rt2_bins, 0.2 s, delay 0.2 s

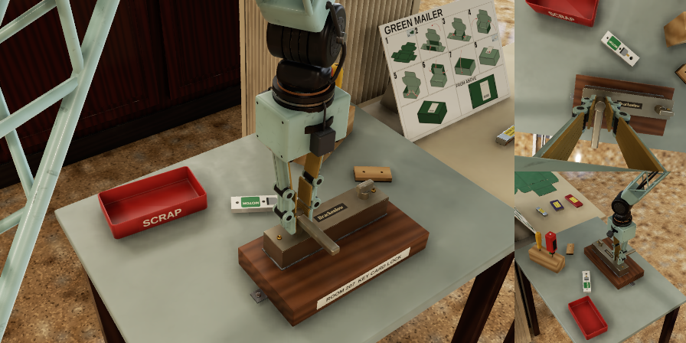R 665 381 127, 0 0 -100, 100 3 0, 22. Base. Camera 241 -161 778, 42 66 -63, 84 -54 0

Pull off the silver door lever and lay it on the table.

0 128 128 132 128 128 128 254 128 128 128
